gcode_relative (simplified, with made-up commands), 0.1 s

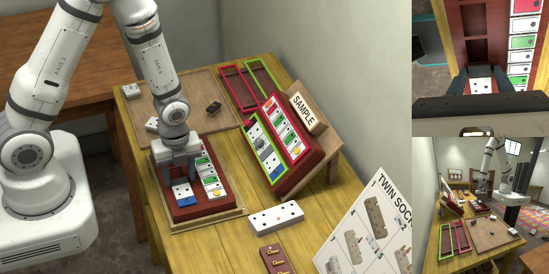R 387 28 63, 0 0 -100, 100 1 0, 50. Base. Camera 177 -1162 1225, 18 74 -65, 96 -28 -6

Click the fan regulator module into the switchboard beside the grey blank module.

G91 G1 X-0.3 Y4.6 Z7.3
